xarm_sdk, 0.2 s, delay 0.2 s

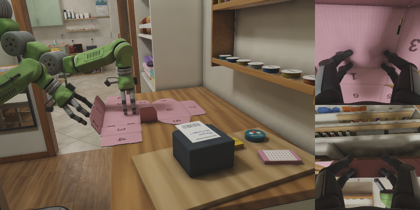R 432 -57 879, 66 -1 -75, 1 100 0, 65, tips 18 -41 146, 18 41 147, -18 41 147, -18 -41 147. L 595 40 858, 2 -1 -100, 0 100 -1, 74, tips 19 46 147, 18 -43 146, -18 -46 147, -18 44 147. Base. Camera 580 -942 1193, 14 94 -32, 98 -16 -6
right.set_servo_cartesian([432.1, -56.6, 879.3, -179.9, 41.5, 179.7])
right.set_gripper_position(441)
right.move_thumb(18.1, -40.9, 146.3)
right.move_index(18.4, 40.6, 146.7)
right.move_middle(-18.4, 40.8, 146.7)
right.move_ring(-18.4, -41.0, 146.7)
left.set_servo_cartesian([595.2, 39.5, 857.5, -179.6, 1.0, -179.9])
left.set_gripper_position(496)
left.move_thumb(18.5, 46.4, 147.0)
left.move_index(18.4, -43.2, 146.5)
left.move_middle(-18.4, -46.4, 146.6)
left.move_ring(-18.4, 44.1, 146.6)
base.move(0.0, 0.0, 0.0)

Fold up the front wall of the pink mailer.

right.set_servo_cartesian([491.8, -55.1, 890.7, -179.8, 24.7, 180.0])
right.set_gripper_position(444)
right.move_thumb(18.3, -40.4, 146.1)
right.move_index(18.4, 40.9, 146.7)
right.move_ring(-18.4, -40.9, 146.7)
left.set_servo_cartesian([589.2, 41.9, 832.9, -179.9, 0.1, -180.1])
left.set_gripper_position(659)
left.move_thumb(18.5, 48.2, 147.5)
left.move_index(18.4, -65.7, 146.0)
left.move_middle(-18.4, -46.9, 146.3)
left.move_ring(-18.4, 56.4, 147.5)
